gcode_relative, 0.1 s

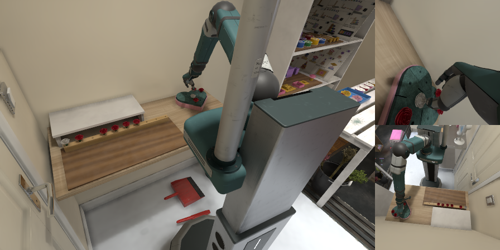R 718 -115 120, 8 -31 -95, 97 23 1, 25, tips 15 19 124, 15 75 125, 6 43 74. Base. Camera -331 417 734, 70 -36 -61, -41 -91 6

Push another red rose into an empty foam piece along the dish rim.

G91 G1 X-10.5 Y26.1 Z0.0 A0.3 B0.0 C2.2 S25.7
